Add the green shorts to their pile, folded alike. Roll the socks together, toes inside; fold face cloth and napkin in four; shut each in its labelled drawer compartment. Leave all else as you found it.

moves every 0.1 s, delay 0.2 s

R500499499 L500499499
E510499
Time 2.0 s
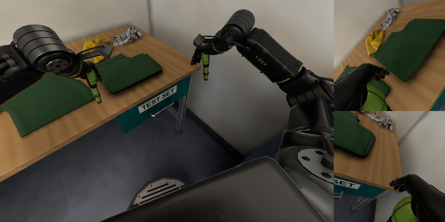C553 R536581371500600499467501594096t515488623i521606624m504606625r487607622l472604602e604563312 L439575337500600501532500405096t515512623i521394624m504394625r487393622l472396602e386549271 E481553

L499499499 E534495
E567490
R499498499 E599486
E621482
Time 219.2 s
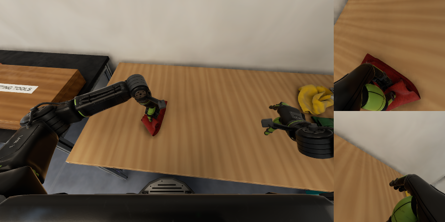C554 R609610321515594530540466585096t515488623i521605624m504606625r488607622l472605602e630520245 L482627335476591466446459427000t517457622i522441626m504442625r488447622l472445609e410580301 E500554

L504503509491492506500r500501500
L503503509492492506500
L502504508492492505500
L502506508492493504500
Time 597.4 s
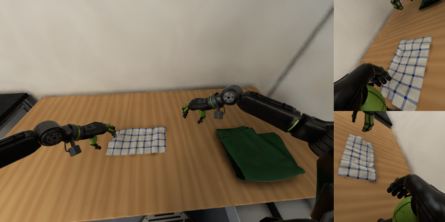C546 R532617354492600504411491545060t515509625i521584625m504584625r487585622l472586610e614570292 L431626330506600507436509423066t515493625i521413626m504412626r488412622l472410609e371561249 E494546

L516499500 B500517499
L516499501 B499516499
L515499501 B499516500
L516499500 B500516500
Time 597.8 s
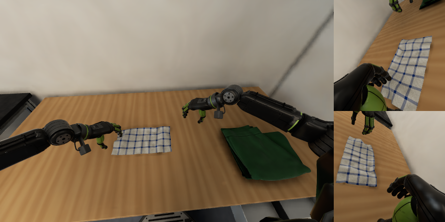C546 R532617354492600504411491545060t515509625i521584625m504584625r487585622l472586610e614570292 L438626331506600507437509423066t515493625i521413626m504412626r488412622l472410609e372563253 E494546

L515499500 B500516499
L515499501 B500515499
L514499501 B500514499
L513499500 B499513499
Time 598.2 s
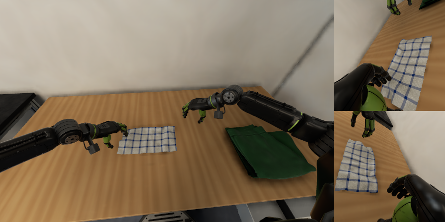C546 R532617354492600504411491545060t515509625i521584625m504584625r487585622l472586610e614570292 L444626332506600507437509423066t515493625i521413626m504412626r488412622l472410609e374565257 E494546

L512499500 B499513499
L512498500 B500512500
L511499500 B500511500
L510500500 B500510500
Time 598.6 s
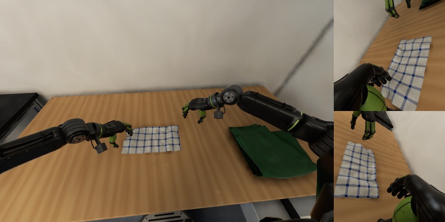C546 R532617354492600504411491545060t515509625i521584625m504584625r487585622l472586610e613570292 L450626333506600507437509423066t515493625i521413626m504412626r488412622l472410609e375567261 E494546

L509499500 B500509499
L508498500 B500508499
L507498500 B500506500
L505499500 B500505500
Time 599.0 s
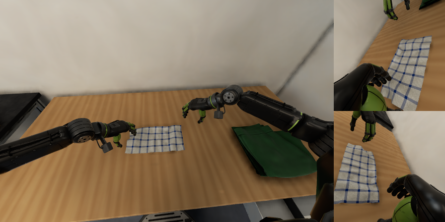C546 R532617354492600504411491545060t515509625i521584625m504584625r487585622l472586610e613570291 L454626333506600507437509423066t515493625i521413626m504412626r488412622l472410609e377569263 E494546

L504499499 B500504500
L503499499 B500503500
hold
hold
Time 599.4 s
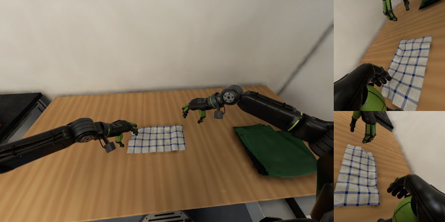C546 R532617354492600504411491545060t515509625i521584625m504584625r487585622l472586610e613570291 L456626333506600507437509423066t515493625i521413626m504412626r488412622l472410609e378570265 E494546

hold
R495501500500499500500l500501500 L504499499500502500500
R488503501500497500500t500499500i500501500m500501500r500501500 L508500498500505500500
R481505502500496499500 L512500498500509500500
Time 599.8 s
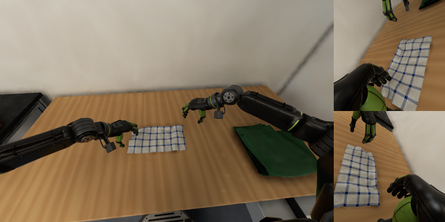C546 R532617354492600504411491544060t515509625i521584625m504584625r487585622l472586610e613570291 L456626333506600507437509423066t515493625i521413626m504412626r488412622l472410609e378570265 E494546

R476506503500495499500t500498500i500502500m500502500r500502500l501501500 L515501499500511500500
R475507503500494500500t500499500i500501500m500501500r500501500 L516502498500512501500
R475508502500493500500t500498500i500501500m500502500r500501500l500501500 L516502498500512501500
R475509502500493499500t500499500i500501500m500501500r500501500 L517502498500513500500
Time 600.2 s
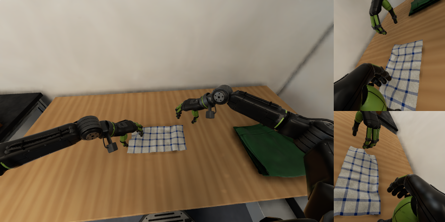C546 R525619356493600503408492539062t515509625i521585625m504585625r487586622l472588610e607572296 L461627333506600506428509431066t515493625i521413626m504412626r488412622l472410609e380570269 E494546

R475508502500493499500t500498500m500501500l500501500 L517503497499513500500
R475508503500493500500t500499500i500501500m500501500r500501500 L517503498499513500500
R475509503501493500500 L517503499500513500500
R476510502501493499500 L517504499500513501500
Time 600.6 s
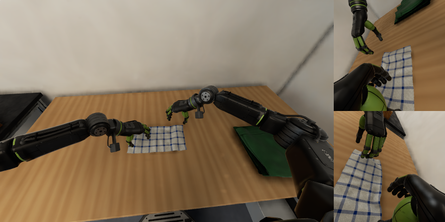C546 R512624357493600502404493528065t515507625i521587625m504587625r487587622l472589609e598575302 L470628332506600503414507449066t515493625i521413626m504412626r488412622l472410609e384571274 E494546

R476509502500493499500 L517505498500512501500
R475509502500493499500 L517506498500512501500
R476510502500493499500e472502511 L517507498500512501500
R477511502500493499500 L517507499500512501500
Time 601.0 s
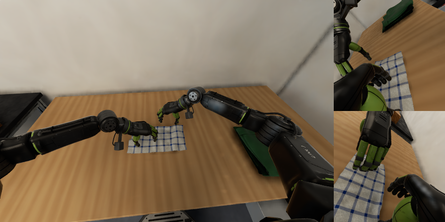C546 R501629359494600501402494517066t515507625i521587625m504587625r487587622l473588609e587578307 L477631332506600502406506466066t515493625i521413626m504412626r488412622l472410609e390573281 E494546

R478511502500492499500 L516509499499513501500
R480514499500493498500 L515511499499512501500
R483515498501494499500 L514512500500510501500
R487516497501495499500 L512513501501507501500
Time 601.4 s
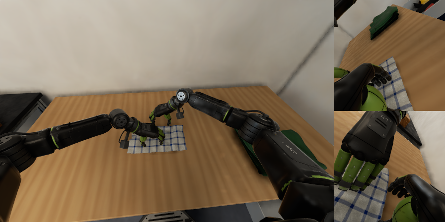C546 R492634360496600500400496507066t515507625i521587625m504587625r487587622l473588609e574580311 L484635332504600501402504483066t515493625i521413626m504412626r488412622l472410609e397575286 E494546

R490515496500496499500 L510513501500505501500e514504508
R494513495500497499500 L506511500500504501500
R498509496 L503508501
R500504498 L501504499500501500500
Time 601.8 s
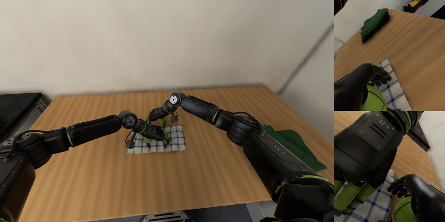C546 R485642359498600500400498498066t515507625i521587625m504587625r487587622l473588609e566583312 L489641332502600500400502496066t515493625i521413626m504412626r488412622l472410609e404578290 E494546

R500500499 L500500499
hold
hold
R501498499500499500500
hold
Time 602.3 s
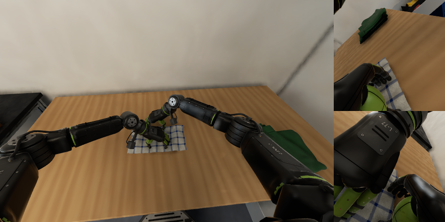C546 R485644358498600500400498498066t515507625i521587625m504587625r487587622l473588609e564584311 L489643332502600500400502497066t515493625i521413626m504412626r488412622l472410609e405579291 E494546

R500500499 L501500499
R499502499 L501502499
R499504499 L502503499
R499504500 L502503499
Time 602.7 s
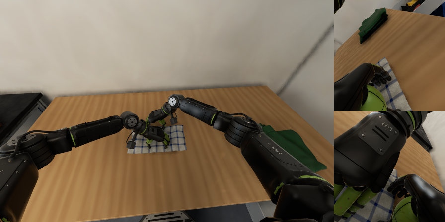C546 R485644358498600500400498497066t515507625i521587625m504587625r487587622l473588609e564584311 L490643333502600500400502497066t515493625i521413626m504412626r488412622l472410609e405579291 E494546

R499504500 L502504499
R499504499 L502504499
R499503499 L501503499
L500502499r500503500l500503500
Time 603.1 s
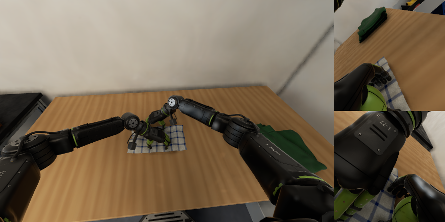C546 R485646359498600500400498497066t515507625i521587625m504587625r487587622l473588609e562585311 L490645333502600500400502497066t515493625i521413626m504412626r488412622l472410609e406581291 E494546

Lt500494500i500502500m500502500r500505500l500505500
L500502499500500500500t500490500i500504500m500503500
Lt500487500i500505500l500502500
Lt500490500m500503500r500503500l500502500
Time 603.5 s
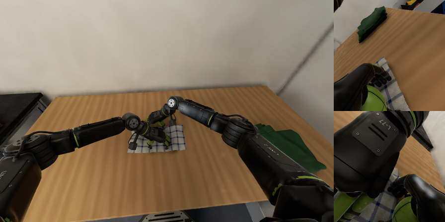C546 R484647359498600500400498497066t515506624i521587625m504587625r487587622l473588609e562585311 L490646333502600500400502497067t515495625i521413626m504413625r488415622l472414609e407581291 E494546

Lt500494500i500503500m500504500r500504500l500504500
Lm500504500r499506500l500505500
Lt501498500i500502500m500504500l500505500
Lr500504500
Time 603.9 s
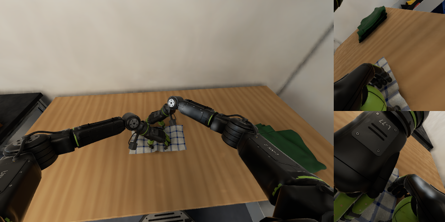C546 R484647359498600500400498497066t515506624i521587625m504587625r487587622l473588609e562585311 L491646333502600500400502497055t515486625i521418626m504416625r488418622l472416609e407581292 E494546

Rm500500501 Lt501499500l500502500
Lm500502500r500502500l500502500
Li500501500
Lr500501500
Lr500501500l500501500
R501499499m499501500
R501498499
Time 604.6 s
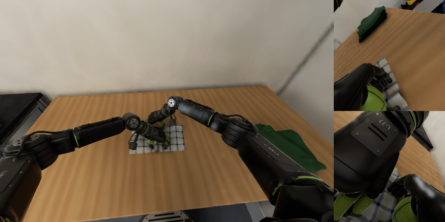C546 R484647359498600500400498497066t515506624i521587625m504587626r487587622l473588609e562585311 L491646333502600500400502497051t515487625i521421626m504421625r487426622l472424609e407581291 E494546

R501496499 Lm500501500
R501494499
R501493499m501500500
R500493499 Lr500501500
R499495500
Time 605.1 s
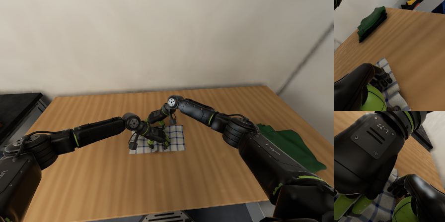C546 R484645359498600500400498497066t515506625i521587625m503588626r487587622l473588609e562585311 L491646333502600500400502497051t515487625i521421626m504421625r487426622l472424609e407581291 E494546

R497497500
R497499499
R498501499 Lt500498500
R500504499
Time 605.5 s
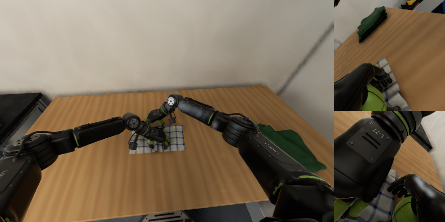C546 R483644359498600500400498497066t515506625i521587625m504588626r487587622l473588609e562584312 L491646333502600500400502497051t515487625i521421626m504421625r487427622l472424609e407581291 E494546

R500505499 Ll500501500
R500504499
R501503499
R501502498
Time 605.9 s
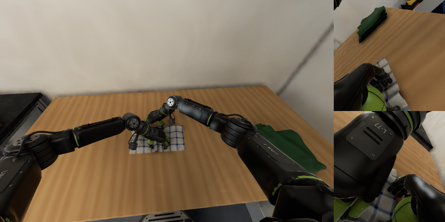C546 R483646359498600500400498497066t515506625i521587625m504588626r487587622l473588609e561585311 L491646333502600500400502497051t515487625i521421626m504421625r487427622l472425609e407581291 E494546

R500502498
hold
R501501499
hold
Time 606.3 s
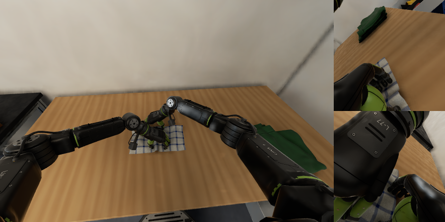C546 R483647359498600500400498497067t515506624i521587625m504588626r487587622l473588609e561585311 L491646333502600500400502497051t515487625i521421626m504421625r487427622l472425609e407581291 E494546

hold
Rm500499499
Rt501503500i500498500r500494500l500495500
Rt501512500i500494500m500497500l500495500 Lr500498500l500498500
Rt501521499i500489500m500495500l500496499 Lt500499500m500499500r500495500l500495500
Rt501521498i500490500m500494500r500497500l499500498 Lr500494500l500494500
Ri500492499m500493499r500495500l499497498 Lt501498500i500501500m500501500r500497500l500497500
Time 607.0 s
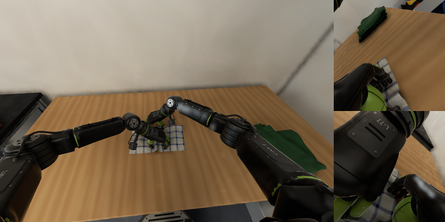C546 R483647359499600500400499497065t515506624i521586625m504587625r487584622l473584610e560585311 L491646333502600500400502497051t515486624i521421626m504421625r487427622l472425609e407581292 E494546

Rt500505499i500494499m500492500r500491500l499493499 Lt501496500i500502500r500504500l500504500
Rt500499500r500491500l500492500 Lt501492499i500504499m500502499
Rt499497501i500498500r500493500l500493500 Lt501487498i500506499m500503499
Rl500497500 Lt501484498i500507499m500504499r500503500l501502500
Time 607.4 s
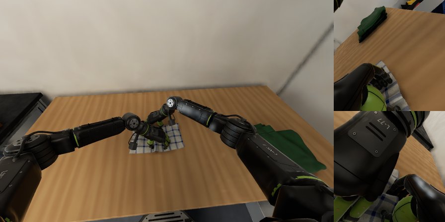C546 R483647359498600500400498497035t516527623i521575625m504579624r487579622l473580609e560585311 L491646333502600500400502497050t515487624i521421626m504421625r487422622l472420609e407581291 E494546

Rt499493501i500503501m500502500r500503500l500503500 Li500506500m500504500r500503500l501503500
Rt499488501i500508501m500505500r500509500l500509500 Lt500495500m500504500r500504500l500504500
Rt500486501i500509500m500507500r500511500l500510500 Lt500501501r500504500l500505500
Rt500488501i500508500l500508500 Lm500503501r500504500l500505500
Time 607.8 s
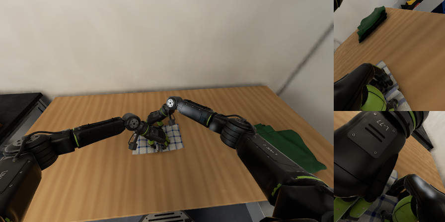C546 R483647359498600500400498497033t515526623i521572625m504575625r487571622l472573609e560585311 L491646333502600500400502497030t515472623i521429625m504426624r487428622l473425609e407581291 E494546

Rt500490501 Lt500503501r500504500
Rt500492500i500501500 Ll500503500
R501501499 Lm500502500r500502500
Rt500503500i500499500r500495500l500494500 Lt500503500m500501500
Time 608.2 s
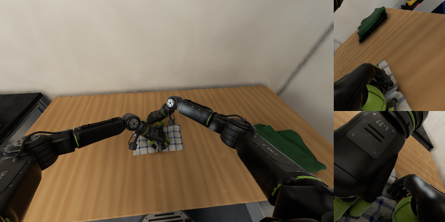C546 R483647359498600500400498497053t515514624i521582625m504582625r487582622l472584609e560585311 L491646333502600500400502497027t515472623i521431625m504429625r487433622l473431609e407581291 E494546

Rt501513499i500496500m500498500 Lt500505500i500498500m500499500r500497500l500497500
Rt501522498i500491500m500496500 Lt500508501i500496500m500496500r500492500l500492500
Rt502526496i500489499m500494500 Lt500508501i500495500m500495500r500490500l500490500
Rt501516497i500491499m500494499r500496500l500497500 Lt500507501i500495500
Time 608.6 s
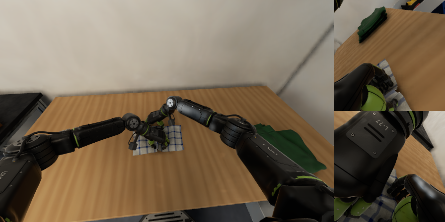C546 R483647359498600500400498497053t515513624i521581625m504582625r487578622l472580609e560585311 L491646333502600500400502497029t515474623i521430625m504430625r487434622l472432609e407581291 E494546

Rt500505499m500494499r500493500l500494500 Lt500507501m500497501
Rt499497502m500496500r500492500l500493500 Lt500507501i500499501
Rt499495502i500499500r500496500 Lt500505501i500502500m500501500r500501500l500501500
Rt499492502i500503501m500501501r500501500l500501500 Lt501504501i500502500
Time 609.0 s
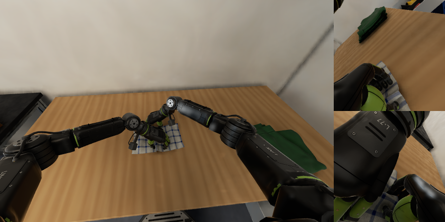C546 R483647359498600500400498497022t516536621i521570624m504574624r487574622l472576609e560586311 L491646333502600500400502497039t515479624i521425625m504425625r487424622l472423609e407581291 E494546

Rt499486502i500507501m500504501r500507500l500507500 Lm500502500
Rt499484502i500508501m500505501r500509500l501509500 Lt501502500m500501500
Rt500485501i500507500
Rt500487501i500503500
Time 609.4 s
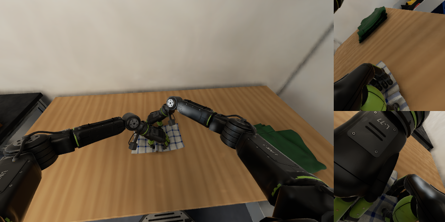C546 R483647359498600500400498497029t515529623i521572625m504574625r487572622l472574609e560586311 L491646333502600500400502497040t514481625i521426625m504426625r487425622l472423609e407581291 E494546

Rt500490500
Rt500492500
Rt500502500i500499500m500499500r500494500l500494500 Lt501499500r500506500l500506500
Rt501513499i500495499m500497499 Lt501489498i500505499m500503499
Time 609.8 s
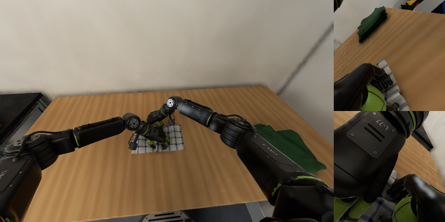C546 R483647359498600500400498497047t515516624i521578625m504577626r487579622l473580609e560585311 L491646333502600500400502497039t515481624i521426625m504426625r487425622l472423609e407581291 E494546

Rt502523497i500491499m500495499 Lt502480496i500510499m500505499
Rt502528494i500488498m500493498 Lt502478495i500511498m500506499
Rt501517496i500492499r500497500l500497500 Lt501487497m500505499r500503500l500503500
Rt500503500i500496500m500496500r500495500l500495500 Lt500499500i500503500m500504500r500505500l500505500
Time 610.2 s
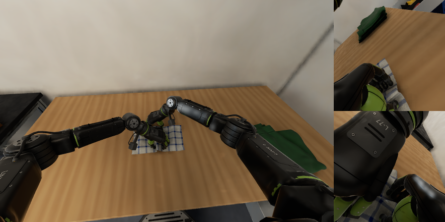C546 R483647359499600500400499497035t515524623i521574625m504575625r487573622l473575609e560585311 L491646333502600500400502497027t515472623i521431624m504429624r487431622l472429609e407581291 E494546

Rt499495503m500497501r500494500l500494500 Lt499505502i500500501r500505500l500505500
Rt499493503i500501501m500499501r500497500l500498500 Lt499507503i500498501m500500501r500502500l500502500
Rt499489503i500505501m500503501r500503500l500503500 Lt499510503i500495501m500497501r500497500l500497500
Rt499485502i500507501m500506501r500507500l500507500 Lt499512502i500493501m500495501r500493500l500493500
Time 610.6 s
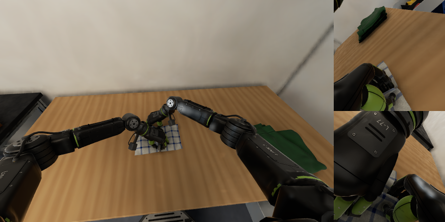C546 R483647359498600500400498497015t516537621i521566624m504569624r487568622l473570609e560586311 L491646333502600500400502497011t516462621i521437624m504435624r487435622l472434609e407581291 E494546

Rt500486502i500507501 Lt500512502i500493501m500495501
Rt500487501r500504500 Lt500511502i500494501m500495501
Rt500490501 Lt500509502i500496501
Rt500491501l500501500 Lt500508501i500498500m500498501
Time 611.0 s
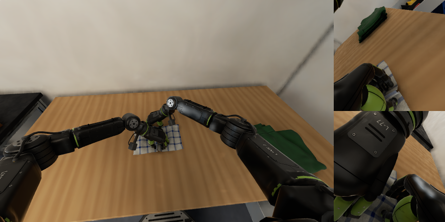C546 R483647359498600500400498497032t515525624i521572625m504573625r487573622l473575609e560585311 L491646333502600500400502497026t515472623i521432625m504431625r487430622l472428609e407581291 E494546

Li500501500m500501500
Rt500502500i500498500m500499500r500494500l500494500 Lt501499500m500501500r500505500l500505500
Rt501511498i500495499m500497499 Lt501491499i500504499m500502499
Rt501519496i500491498m500495498 Lt502484497i500507499m500503499
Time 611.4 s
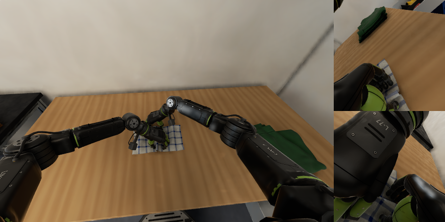C546 R483647359498600500400498497041t515518625i521574625m504574625r487575622l473577609e560585311 L491646333502600500400502497035t514478624i521428625m504428625r487429622l472427609e407581291 E494546

Rt502521495i500491498m500495498r500498500 Lt502480495i500509498m500504499
Rt502519495i500491498m500495499r500498500l500498500 Lt502482495i500509498m500505499
Rt501509498m500496500r500497500l500497500 Lt501491498r500502500l501502500
Rt500501501i500497500r500496500l500496500 Lt500500501i500501500m500502500r500503500l501503500
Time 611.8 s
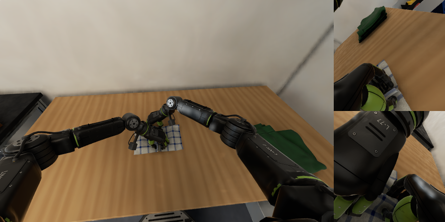C546 R483647359498600500400498497019t516534621i521566624m504569624r487569622l473570609e560585311 L491646333502600500400502497016t516464622i521435624m504431624r487434622l472432609e407581291 E494546

Rt499496503i500500501m500498501r500495500l500496500 Lt499505502i500499501r500504500l500503500
Rt499494502i500501501l500496500 Lt499506502m500500501l500503500
Rt499495502i500501501r500496500l500496500 Lt499506502i500499501m500500501l500501500
Ri500500501m500499501 Lt499510503i500497502m500500502r500498500l500498500
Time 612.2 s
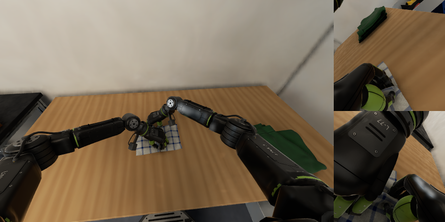C546 R483647359498600500400498497008t517541621i521561623m504565624r487564622l472566609e560586311 L491646333502600500400502497006t516458621i521439624m504435624r487437622l473435609e407581291 E494546

Rt500500501m500498500 Lt500504502i500497501m500498501r500501500l500501500
Rt500502500i500498500r500498500l500499500 Lt500496499i500501500m500500501
Rt501510497i500495498m500496499l500498500 Lt501488496i500505498m500502499l500503500
Rt501512496i500493498m500495499r500498500 Lt501486495i500507498m500503499
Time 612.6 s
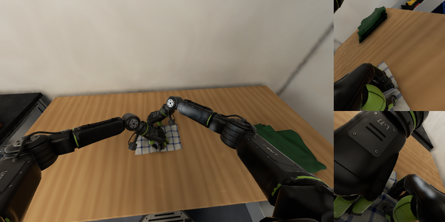C546 R483647359498600500400498497011t516536623i521561624m504564625r487561622l472562609e560586311 L491646333502600500400502497014t515465623i521438625m504435625r487437622l472435609e407581291 E494546

Rt501516493i499491497m500494498r500498500l500498500 Lt502482493i499510497m500505499r500501500
Rt501514494i499491497m500495499 Lt502483493i499510497m500505499
Rt502518492i499489496m500495498r500498500l500498500 Lt502482491i499511496r500501500l500501500
Ri500488496m500495499 Lt503481491i500512495m500505498r500502500l500502500
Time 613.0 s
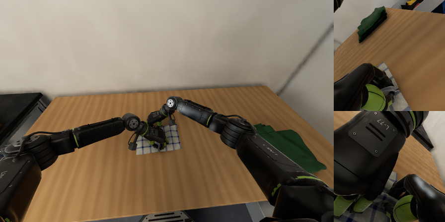C546 R483647359498600500400498497001t516543621i521558624m504560624r487558622l472560609e560586311 L490646333502600500400502497001t516456621i521441624m504438624r487439622l472438609e407581291 E494546

Rt503519491i500487496m500494498r500498500l500498500 Li500513495
Ri500486495m500493498 Lm500505498
Rt502520491r500498500l500498500 Lm500506498r500501500l500501500
Rt502520490i499485494m500493497
Rt502521490r500498500l500498500 Li499514495
Rm501492497 Lt503481490
Lr500501500
hold
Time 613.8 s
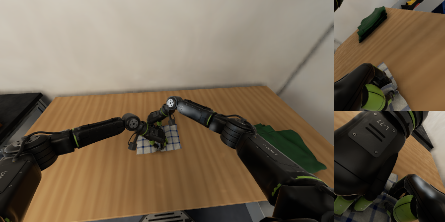C546 R483647359498600500400498497000t516544621i521558624m504558624r487555622l472556609e560585311 L490646333502600500400502497000t516454621i521440624m504439624r488442622l472440609e407581291 E494546

hold
R501496499500499500500 L500497499500499501500
R502492499500498499500 L500493499500498501500
R502487499500498499500i499484494 L499487499500498501500l500501500
R501483499500498500500e503490504 L499482499501498500500m501506498
